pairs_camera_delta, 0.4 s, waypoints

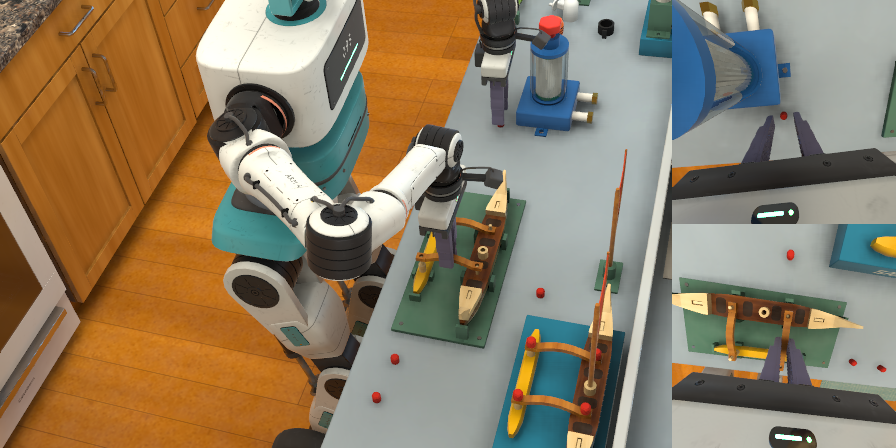R 195 57 1703, 14 68 72, -33 71 -62, 11. L 334 -229 1998, 14 68 72, -27 73 -63, 36. Base. Camera 1368, -14 -68 -72

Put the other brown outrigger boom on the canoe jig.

R: position x=+2 y=+10 z=+10 grip=-11 | L: position x=+0 y=+0 z=+0
